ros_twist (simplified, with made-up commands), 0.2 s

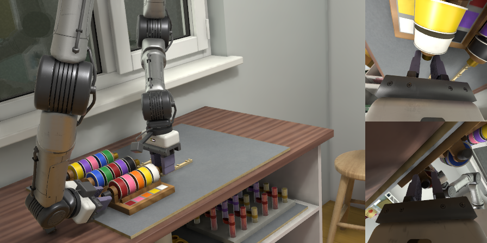R -81 -161 50, 31 89 -33, -74 45 50, 25. L 33 19 55, 0 0 -100, -86 51 0, 25. Camera 453 -1286 628, -25 92 -31, 97 23 -10

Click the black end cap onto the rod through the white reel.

right_twist: {linear: {x: -0.028, y: -0.042, z: -0.011}, angular: {x: -0.23, y: 0.15, z: 0.18}}
right_gripper: {position: 0.025}
left_twist: {linear: {x: 0.022, y: 0.031, z: 0.000}, angular: {x: 0.00, y: 0.00, z: 0.00}}
left_gripper: {position: 0.025}
